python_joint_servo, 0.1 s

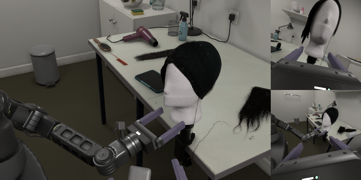R joints 1 -31 -32 143 35 64 48, 329 -188 334, 43 79 -44, 90 -33 29, 110. L joints 70 114 53 118 -62 -72 99, 602 123 149, 97 14 21, 12 -99 11, 102. Torso joints 541. Camera 173 -464 721, 38 75 -54, 89 -45 0
right.servo_j([0.020, -0.546, -0.564, 2.494, 0.605, 1.114, 0.844])
right.gripper.move(0.110)
left.servo_j([1.218, 1.993, 0.924, 2.063, -1.074, -1.265, 1.727])
left.gripper.move(0.102)
torso.move(0.541)

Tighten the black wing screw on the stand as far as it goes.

right.servo_j([0.021, -0.548, -0.562, 2.493, 0.604, 1.114, 0.846])
left.servo_j([1.335, 1.984, 0.857, 2.032, -1.226, -1.137, 2.280])
left.gripper.move(0.062)
